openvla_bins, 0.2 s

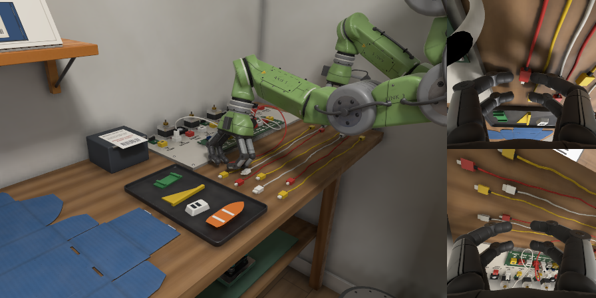R 338 -125 1092, -18 90 39, -36 31 -88, 26, tips 18 -21 130, 18 21 131, -18 21 130, -18 -21 131. L 9 49 901, -21 96 17, 77 27 -58, 23, tips 18 20 130, 18 -19 130, -18 -20 130, -18 20 131. Base. Camera 416, 1 -91 -41

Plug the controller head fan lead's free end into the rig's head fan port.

128 128 128 128 128 128 53 128 128 128 128 128 128 128 128 128 128 128 128 128 128 128 128 128 128 31 128 123 128 128 132 129 128 132 128 128 124 128 128 128 128
